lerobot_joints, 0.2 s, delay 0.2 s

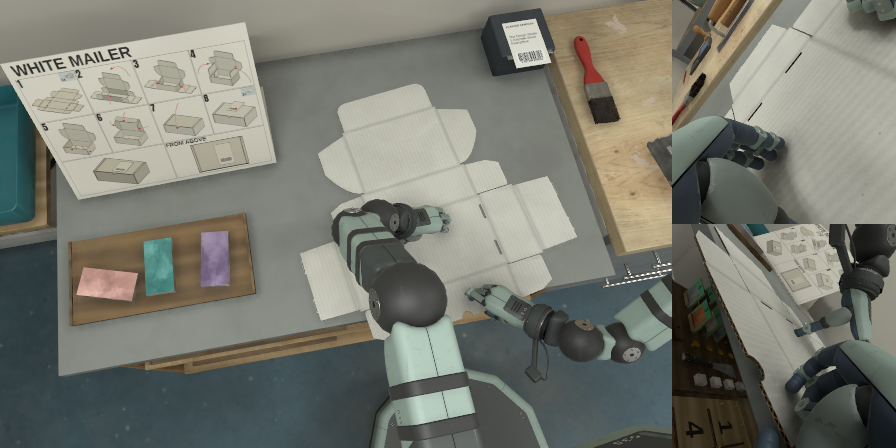R joints 63 32 39 119 -59 46 -129, 361 -27 -8, 31 23 -92, 74 55 38, 21, tips 13 16 90, 14 62 90, 5 37 63, -9 34 56. L joints 96 -9 -11 62 -53 -15 -56, 522 32 13, 1 -4 -100, -3 100 -4, 81, tips 13 11 103, 18 -89 104, 4 -89 106, -11 -90 102. Torso joints 824. Base. Camera 289 283 1006, 30 -9 -95, -30 -95 -1
{"right_j1.pos": 63.2, "right_j2.pos": 31.8, "right_j3.pos": 39.1, "right_j4.pos": 119.0, "right_j5.pos": -58.7, "right_j6.pos": 45.7, "right_j7.pos": -129.2, "right_grip.pos": 25, "right_thumb_x.pos": 13.3, "right_thumb_y.pos": 16.1, "right_thumb_z.pos": 90.3, "right_index_x.pos": 13.9, "right_index_y.pos": 62.0, "right_index_z.pos": 90.2, "right_middle_x.pos": 5.4, "right_middle_y.pos": 36.5, "right_middle_z.pos": 62.6, "right_ring_x.pos": -8.7, "right_ring_y.pos": 33.9, "right_ring_z.pos": 55.8, "left_j1.pos": 95.6, "left_j2.pos": -8.9, "left_j3.pos": -11.2, "left_j4.pos": 62.0, "left_j5.pos": -53.0, "left_j6.pos": -14.7, "left_j7.pos": -56.4, "left_grip.pos": 100, "left_thumb_x.pos": 12.5, "left_thumb_y.pos": 10.7, "left_thumb_z.pos": 103.2, "left_index_x.pos": 17.7, "left_index_y.pos": -89.0, "left_index_z.pos": 104.3, "left_middle_x.pos": 3.7, "left_middle_y.pos": -89.2, "left_middle_z.pos": 105.6, "left_ring_x.pos": -10.5, "left_ring_y.pos": -90.1, "left_ring_z.pos": 102.1, "t1.pos": 823.6, "forward.pos": 0.0, "left.pos": 0.0, "turn_left.pos": 0.0}

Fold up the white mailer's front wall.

{"right_j1.pos": 65.2, "right_j2.pos": 33.8, "right_j3.pos": 39.0, "right_j4.pos": 122.2, "right_j5.pos": -64.1, "right_j6.pos": 42.3, "right_j7.pos": -133.9, "right_grip.pos": 26, "right_thumb_x.pos": 13.2, "right_thumb_y.pos": 15.6, "right_thumb_z.pos": 90.4, "right_index_x.pos": 13.7, "right_index_y.pos": 63.2, "right_index_z.pos": 90.9, "right_middle_x.pos": 5.2, "right_middle_y.pos": 36.5, "right_middle_z.pos": 63.0, "right_ring_x.pos": -8.7, "right_ring_y.pos": 33.9, "right_ring_z.pos": 56.0, "left_j1.pos": 93.9, "left_j2.pos": -9.1, "left_j3.pos": -11.2, "left_j4.pos": 60.3, "left_j5.pos": -51.5, "left_j6.pos": -15.8, "left_j7.pos": -55.5, "left_grip.pos": 100, "left_thumb_x.pos": 12.8, "left_thumb_y.pos": 8.1, "left_thumb_z.pos": 104.1, "left_index_x.pos": 17.7, "left_index_y.pos": -89.0, "left_index_z.pos": 104.3, "left_middle_x.pos": 0.7, "left_middle_y.pos": -93.2, "left_middle_z.pos": 106.2, "left_ring_x.pos": -10.5, "left_ring_y.pos": -90.1, "left_ring_z.pos": 102.1, "t1.pos": 822.6, "forward.pos": -0.2, "left.pos": -0.2, "turn_left.pos": 0.0}
